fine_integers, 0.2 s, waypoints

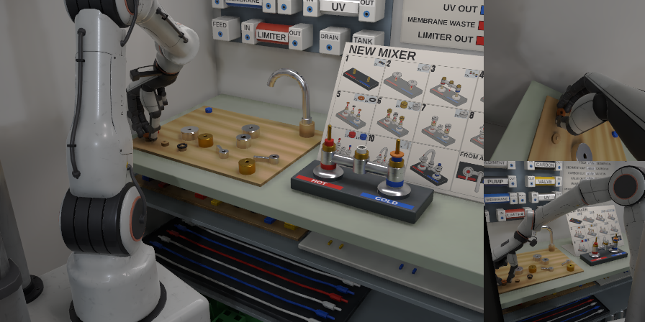R 427 448 36, 0 2 -100, 0 100 2, 17, tips 21 47 177, 34 85 178, 9 85 178, -14 58 83, -30 58 75. Base. Camera -274 -738 587, 59 68 -43, 74 -67 -4
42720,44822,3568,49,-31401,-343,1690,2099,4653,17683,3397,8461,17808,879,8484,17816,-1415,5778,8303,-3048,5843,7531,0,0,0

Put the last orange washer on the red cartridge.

42773,44702,6663,46,-31405,-357,228,2227,5958,17349,3269,7881,17639,856,7746,17533,-1407,5873,7997,-3032,5916,7308,-2,-1,0
